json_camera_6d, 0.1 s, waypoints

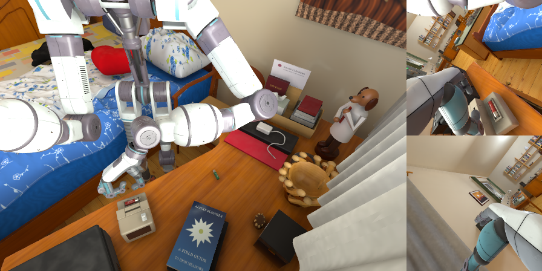R -411 100 220, 68 57 -45, -67 26 -69, 119, tips 21 -14 152, 30 130 154, 6 130 155. L -272 203 734, 8 86 50, 91 -27 31, 29, tips 24 -24 133, 25 -93 135, 9 -54 93. Camera 833, 5 -67 -74
{"right": {"position": [-0.411, 0.100, 0.220], "rotation": [0.281, -0.779, -0.561, -0.674, 0.256, -0.693], "gripper": 0.119, "thumb": [0.021, -0.014, 0.152], "index": [0.030, 0.130, 0.154], "middle": [0.006, 0.130, 0.155]}, "left": {"position": [-0.272, 0.203, 0.734], "rotation": [-0.404, -0.427, 0.809, 0.911, -0.268, 0.314], "gripper": 0.029, "thumb": [0.024, -0.024, 0.133], "index": [0.025, -0.093, 0.135], "middle": [0.009, -0.054, 0.093]}}

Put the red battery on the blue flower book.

{"right": {"position": [-0.412, 0.100, 0.220], "rotation": [0.279, -0.780, -0.560, -0.677, 0.253, -0.691], "gripper": 0.119, "thumb": [0.021, -0.014, 0.152], "index": [0.030, 0.130, 0.154], "middle": [0.006, 0.130, 0.155]}, "left": {"position": [-0.271, 0.228, 0.770], "rotation": [-0.407, -0.425, 0.809, 0.909, -0.269, 0.317], "gripper": 0.029, "thumb": [0.024, -0.024, 0.134], "index": [0.025, -0.093, 0.135], "middle": [0.009, -0.055, 0.093]}}
